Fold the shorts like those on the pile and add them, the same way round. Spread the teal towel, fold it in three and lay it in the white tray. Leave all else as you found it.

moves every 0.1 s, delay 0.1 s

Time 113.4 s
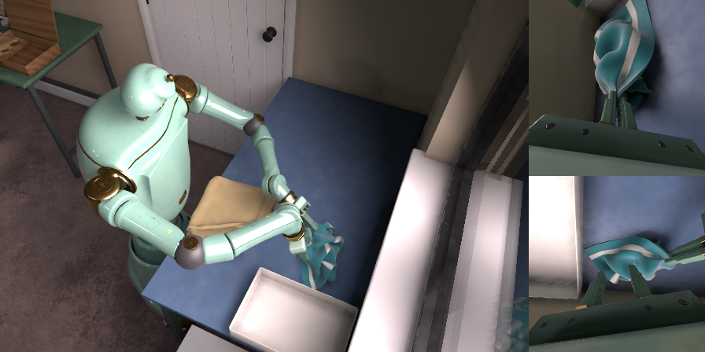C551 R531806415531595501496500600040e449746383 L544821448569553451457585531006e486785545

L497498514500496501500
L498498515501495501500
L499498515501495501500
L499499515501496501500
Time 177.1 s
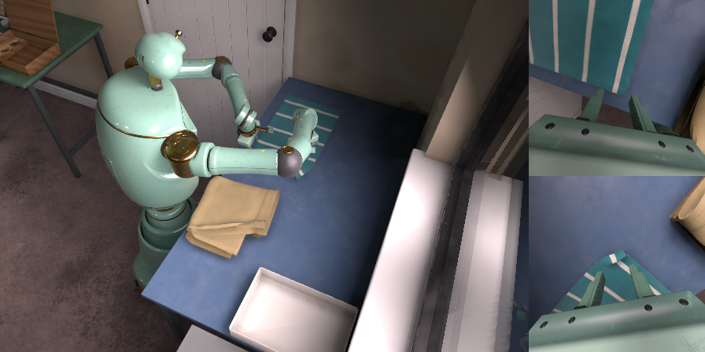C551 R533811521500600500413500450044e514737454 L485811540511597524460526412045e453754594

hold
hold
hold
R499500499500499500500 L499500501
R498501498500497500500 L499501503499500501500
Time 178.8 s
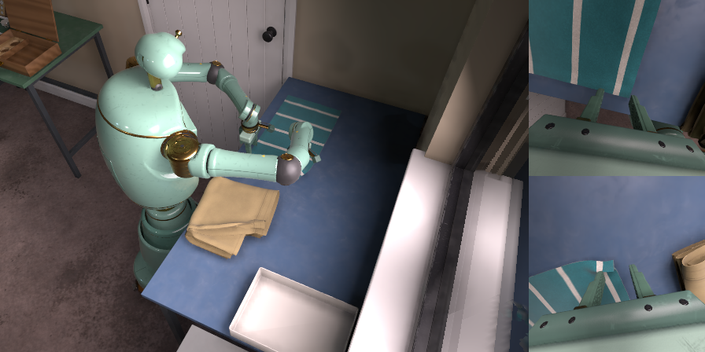C551 R530822514500600500448500414044e513741449 L484823547502600505459505409045e444769605

R500515498500493500500 L499514500
R501515499 L499515500499500500500
R503515498 L499515499
R504513498501500500500 L499513499
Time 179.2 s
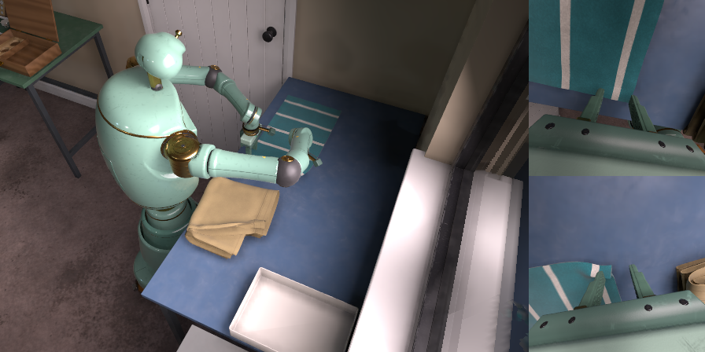C551 R530829514500600500459500409044e513744450 L484829547500600500459500409045e441774605

R502510499 L500509500
R501506500 L500505500
L499502500
hold
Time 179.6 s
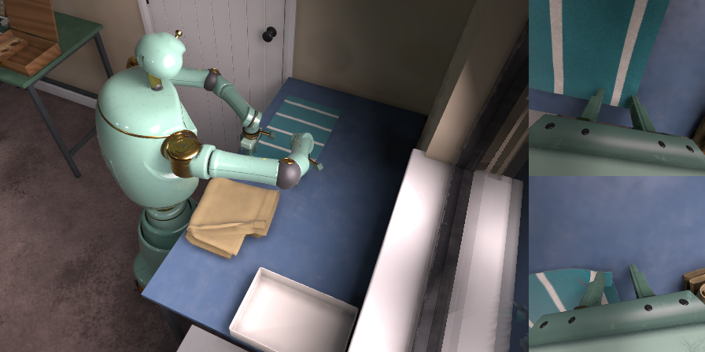C551 R531834513500600501459500409044e513747451 L484834547500600500459500409045e440777604

hold
hold
R500500499 L500500500
R500501499 L500501500
R500502500 L500501499
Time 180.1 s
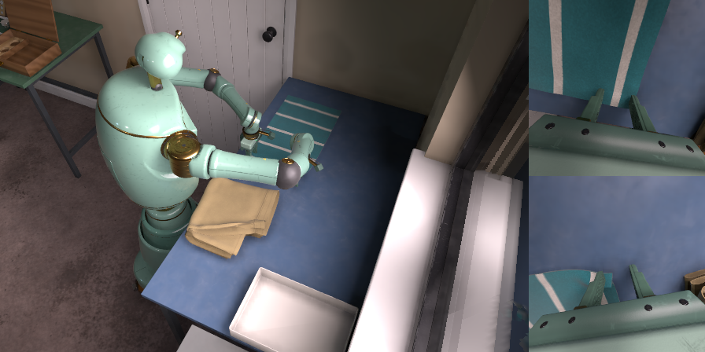C551 R532834513500600501459500409044e513747451 L484834547500600500459500409045e440777604

R499503500
R499502500 L499501500
R499502500 L499501500
R500502500
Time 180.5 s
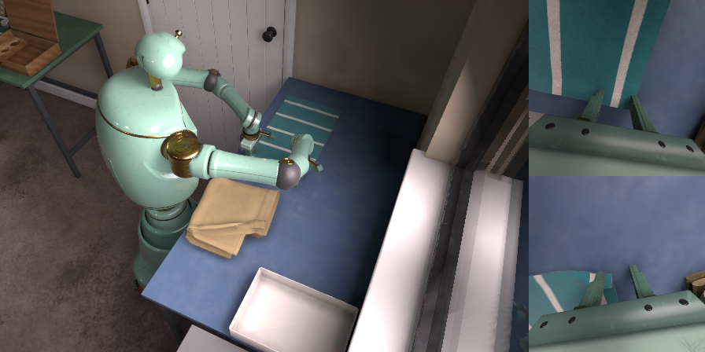C551 R531835513500600501458500409044e513748451 L483834547500600500459500409045e440778604

R500502500 L500501500
hold
L500501500
hold
L500502500
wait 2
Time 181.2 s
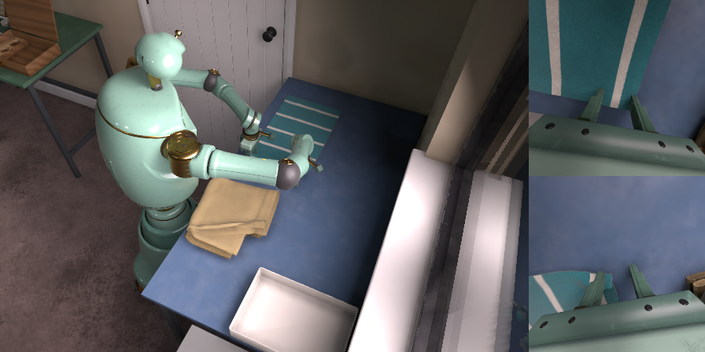C551 R531835513500600501458501409044e513748451 L484835547500600500459500409045e440778604

hold
R501502499
R503502498
R504502498
R505502497
R505502497
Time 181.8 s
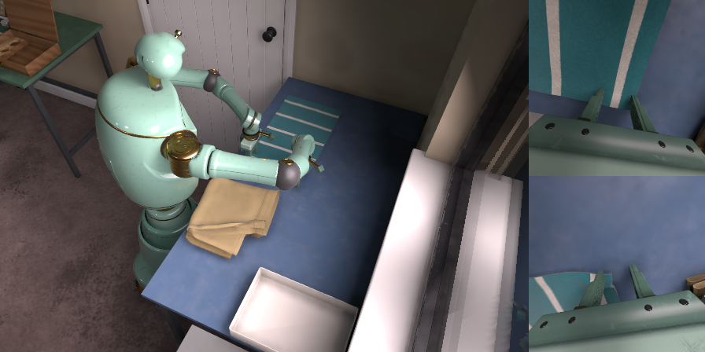C551 R533835513500600501459501409044e513748451 L483835547500600500459500409045e440778604

R505502497
R504502497
R504502497
R505502497
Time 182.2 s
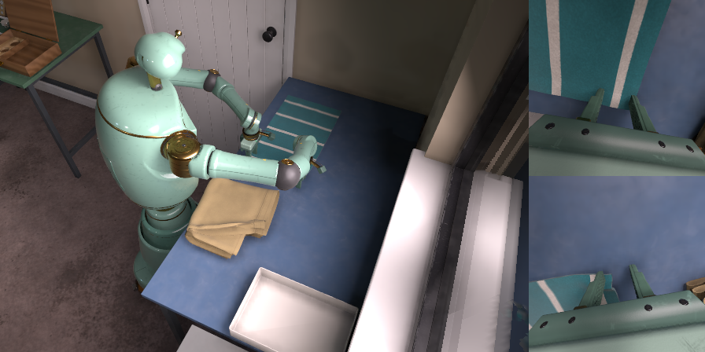C551 R534835512500600501459501409044e513748450 L483835547500600500459500409045e440778604

R505502497
R505502497
R505502497
R504502497
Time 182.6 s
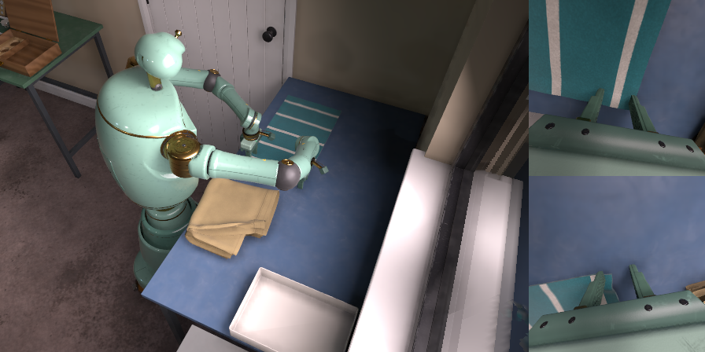C551 R536835511500600501459501409044e513748450 L483835547500600500459500409045e440778604

R504502497
R505502497
R505502497
hold
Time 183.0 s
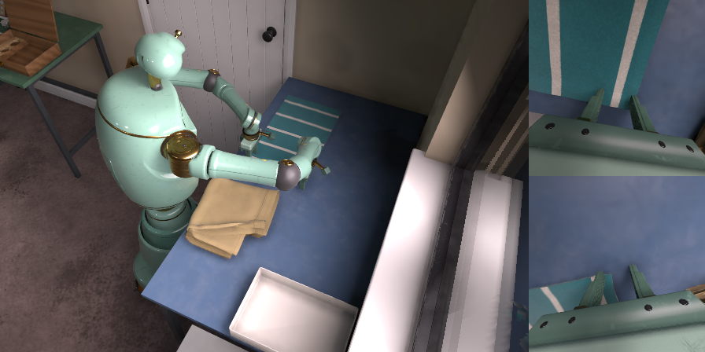C551 R538835510500600501459501409044e513748450 L484835547500600500459500409045e440778604

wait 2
R501500499
R501497499
R501492499498500499500
R500488500
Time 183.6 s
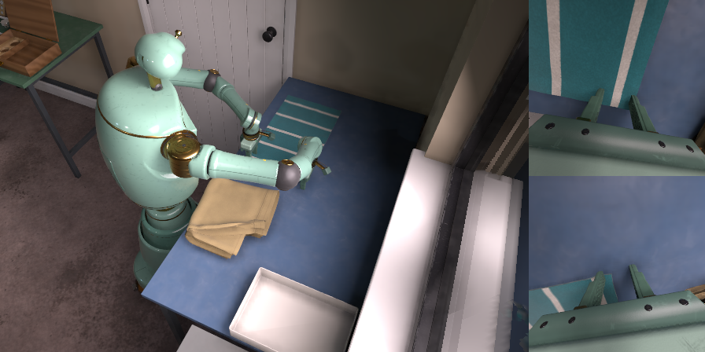C551 R539835510500600501459501409044e513748450 L484835547500600500459500409045e440778604

R499490503
R500496506
R500498512
R500499517
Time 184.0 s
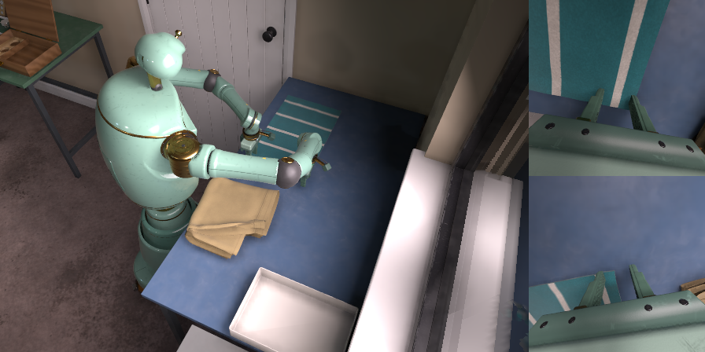C551 R539831511501600499459500409044e513746451 L484835547500600500459500409045e440778604

R500499520
R499499520
R499500515
R500501510
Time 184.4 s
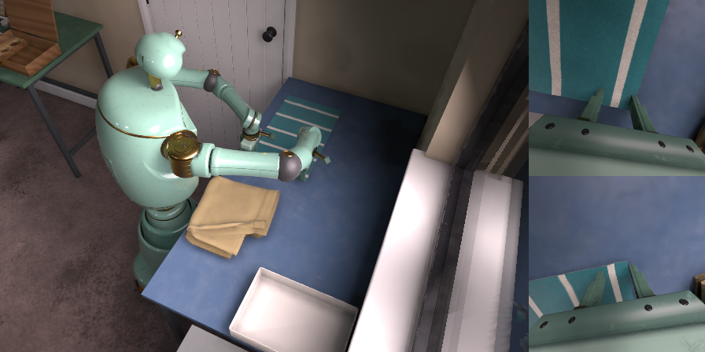C551 R538831519500600499459499409044e514746458 L484835547500600500459500409045e440778604

R500505505
R500509502
R500509500
R500506500
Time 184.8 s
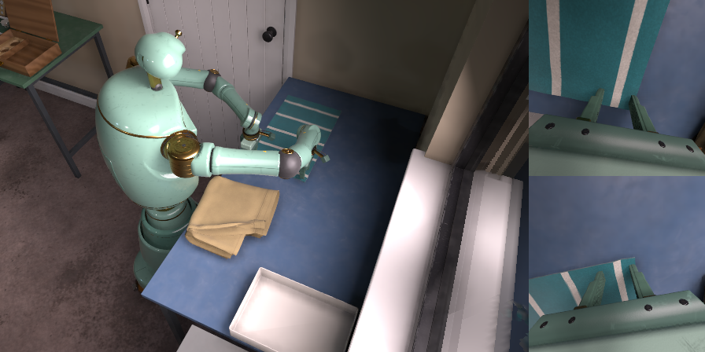C551 R538833522500600499459499409044e514748461 L484835547500600500459500409045e440778604

hold
R500501500
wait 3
R499502499
hold
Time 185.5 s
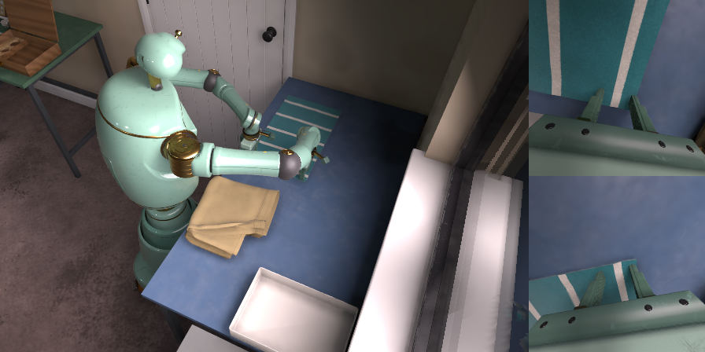C551 R539835522500600499459500409044e514749462 L484835547500600500459500409045e440778604

R500502500 L499502500
hold
R500503500
L500503500
hold
hold
L499502500
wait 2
R500503500500500500497 L500502500500500500496
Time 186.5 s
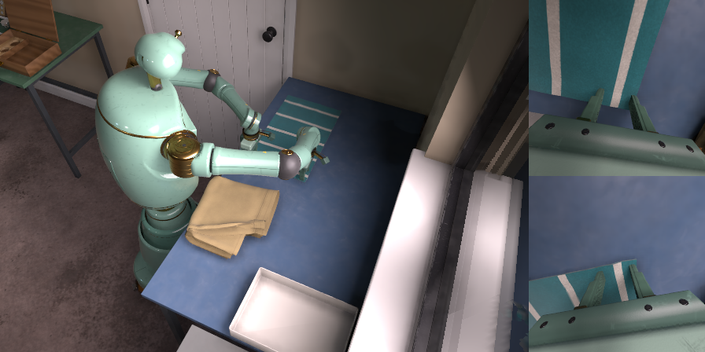C551 R539835522500600499459500409044e514749462 L484835547500600500459500409045e440778604

L500502501
R500502501500500500495 L500502502500500500495
R501503502 L501503502
R501503502499500500496 L501503503500500501496
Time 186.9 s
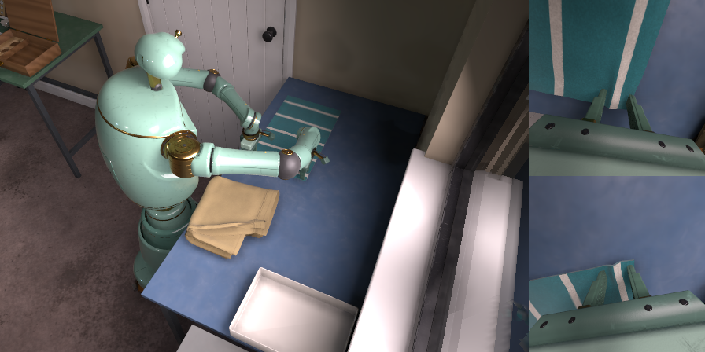C551 R539835522501600500459500409036e514749462 L484835547500600500459500409036e440778604

R501503502 L501502503
R501503503500500500495 L501502503500500500495
R501503503 L502502504
R501503502500500500496 L501503504500500500496
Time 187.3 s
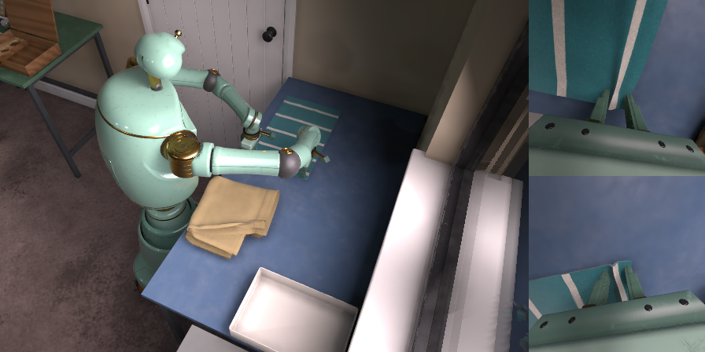C551 R539835523501600499459499409027e514749463 L484835548500600500459500409027e440778605

R501503503 L501503504
R501503503500500500496 L501502503500500500496
L501503504
R501503502500500500496 L501503504500499500496
